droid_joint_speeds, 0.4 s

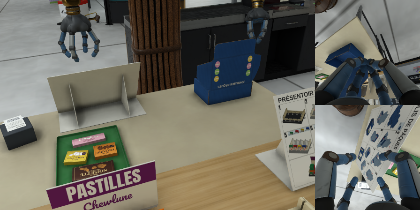R joints 78 89 -91 102 89 -90 45, 609 -540 319, -1 0 -100, 94 -35 -1, 98, tips 0 -59 179, 59 0 179, 0 59 179, -58 0 179. L joints 97 91 -110 133 68 -49 -30, 519 436 239, 41 -16 -90, -26 92 -28, 1, tips 0 10 179, 13 0 179, 1 -11 180, -11 -1 180. Torso joints 440. Base. Camera 1921 -505 735, -85 20 -49, 26 97 -5

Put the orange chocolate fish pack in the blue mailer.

[0.00, 0.00, 0.00, 0.00, 0.00, 0.00, 0.00, 0.50, 0.000, 0.000, 0.000, 0.000, 0.000, 0.000, 0.000, 0.000, 0.000, 0.000, 0.000, 0.000, 0.00, 0.00, 0.00, 0.00, 0.00, 0.00, 0.00, 1.00, 0.000, 0.000, 0.000, 0.000, 0.000, 0.000, -0.004, -0.001, -0.001, 0.000, 0.000, 0.000, 0.000, 0.062, -0.293, 0.431]
